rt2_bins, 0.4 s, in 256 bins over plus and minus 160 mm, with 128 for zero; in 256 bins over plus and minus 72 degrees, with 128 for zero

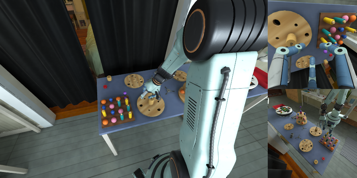R 395 -132 177, 26 23 -94, 68 65 35, 46, tips 0 -31 146, 27 16 147, -28 16 147. Base. Camera 40 170 745, 58 -34 -74, -51 -86 0

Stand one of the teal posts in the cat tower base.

0 129 199 132 118 138 128 196 128 130 128 126 127 128 130 127 128 128 128 128
